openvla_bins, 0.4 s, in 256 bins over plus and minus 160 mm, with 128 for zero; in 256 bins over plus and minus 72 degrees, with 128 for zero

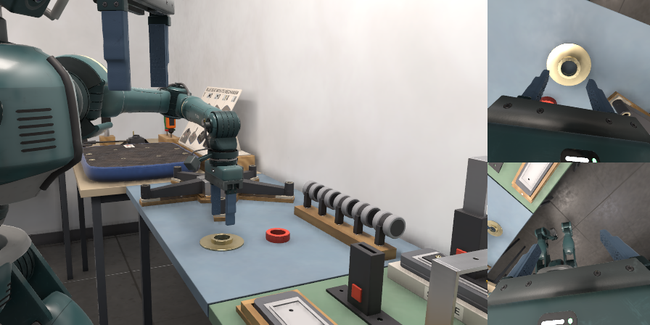R -113 -93 488, -1 98 20, -14 20 -97, 110. L -48 120 1023, -1 98 20, -45 -19 88, 70. Base. Camera 391, 1 -98 -20

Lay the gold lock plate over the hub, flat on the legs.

128 128 128 128 128 128 255 126 167 135 128 129 127 161 128 128 128
